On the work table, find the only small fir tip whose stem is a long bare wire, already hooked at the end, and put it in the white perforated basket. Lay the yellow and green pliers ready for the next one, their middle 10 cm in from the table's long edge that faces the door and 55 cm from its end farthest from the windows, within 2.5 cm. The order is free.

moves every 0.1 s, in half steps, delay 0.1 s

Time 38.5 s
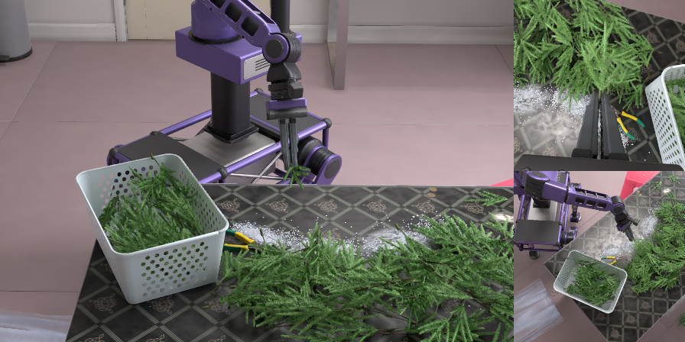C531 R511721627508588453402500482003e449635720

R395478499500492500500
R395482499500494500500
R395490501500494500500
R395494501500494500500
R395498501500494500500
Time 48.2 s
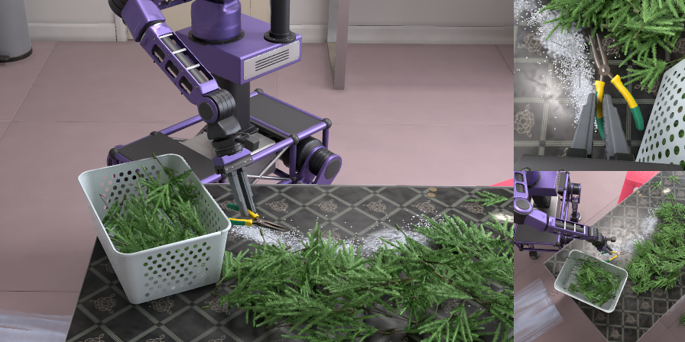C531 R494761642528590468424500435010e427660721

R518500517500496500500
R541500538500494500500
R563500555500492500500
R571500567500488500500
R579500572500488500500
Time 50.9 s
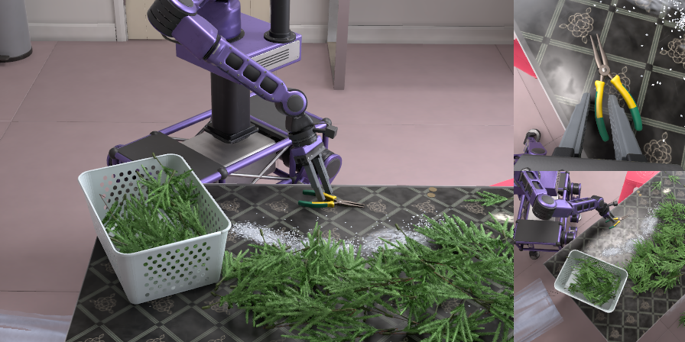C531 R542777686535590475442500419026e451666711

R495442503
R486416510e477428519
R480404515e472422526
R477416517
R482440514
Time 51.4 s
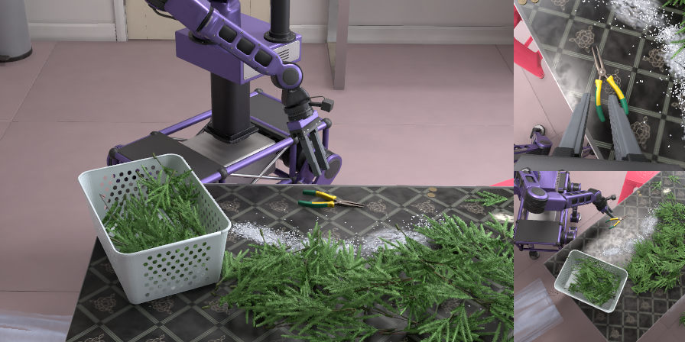C531 R538756688535590475442500419026e445648716

R491468507
hold
R500500500
hold
hold
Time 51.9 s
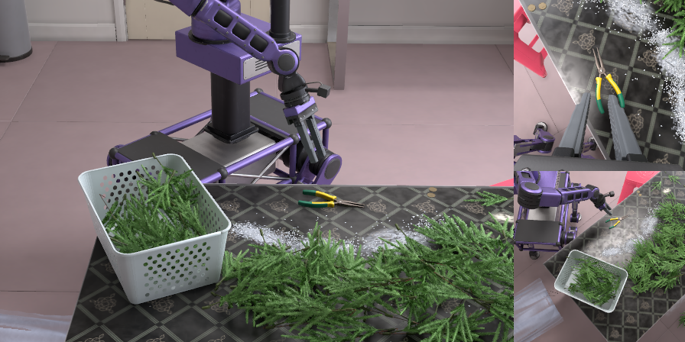C531 R537752689535590475442500419026e444644718

hold
hold
hold
hold
hold
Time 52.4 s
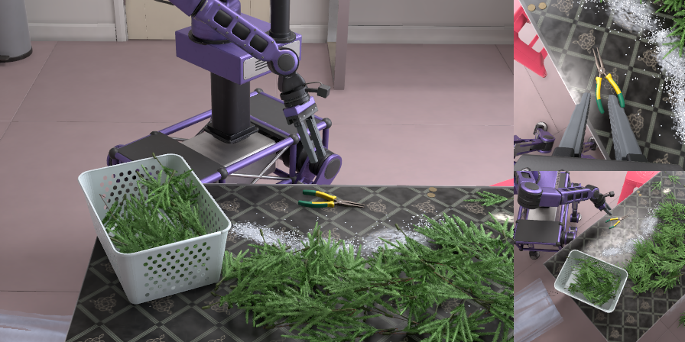C531 R537752689535590475442500419026e444644718

done
